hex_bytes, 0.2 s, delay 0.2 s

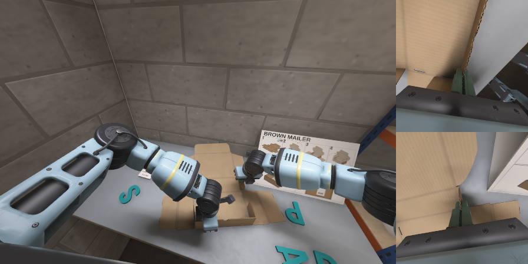R 224 595 407, -3 97 26, 100 1 5, 2. L 39 604 220, 1 100 0, 8 0 -100, 3. Base. Camera 660, 0 58 81, 100 0 0

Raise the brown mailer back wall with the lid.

78E8047C18089A87FCFE1800800800800800800FF3800800800
